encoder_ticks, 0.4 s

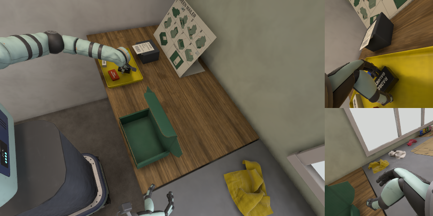R joints -1 59 1 139 43 -67 141, 456 -286 969, 59 65 -47, 67 -72 -16, 47, tips 13 10 104, 18 69 106, 3 69 105. L joints 48 53 -45 81 64 -111 120, 557 403 800, -15 10 -98, -57 -82 0, 59, tips 13 -4 104, 18 -75 105, 3 -75 105. Torso joints 229. Base. Camera 365 -293 1557, 32 41 -85, 90 -42 14
2037,2722,2064,3633,2534,1286,3648,47,13,10,104,18,69,106,3,69,105,2598,2646,1541,2971,2773,782,3416,59,13,-4,104,18,-75,105,3,-75,105,229,0,0,2048

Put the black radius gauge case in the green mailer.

2037,2721,2064,3633,2534,1287,3648,47,13,9,104,18,68,106,3,69,105,2597,2644,1540,2968,2768,787,3415,49,13,-10,104,18,-70,105,3,-70,105,229,0,0,2048
